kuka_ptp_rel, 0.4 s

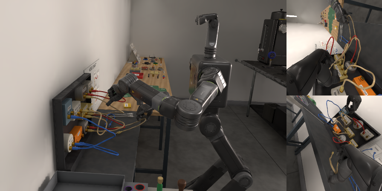R joints -13 6 -17 130 -159 57 148, 358 -54 879, 41 14 -90, 62 68 39, 31, tips 16 15 108, 15 79 109, 7 43 74, -10 40 66, -22 39 60. L joints 60 62 -51 105 100 -52 -84, 518 219 1083, 71 -13 -69, 17 98 0, 13, tips 18 -27 106, 17 -67 107, 6 -43 75, -10 -41 66, -22 -39 59. Torso joints 348. Base. Camera 317 1442 1513, 2 -96 -29, -100 -4 4

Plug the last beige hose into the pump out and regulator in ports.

R: PTP_REL {A1 5.45, A2 -0.93, A3 -0.09, A4 5.11, A5 -1.40, A6 9.04, A7 1.96}
R: GRIP(31.9)
L: PTP_REL {A1 -0.06, A2 0.02, A3 -0.02, A4 0.01, A5 -0.01, A6 0.06, A7 -0.03}
L: GRIP(12.8)
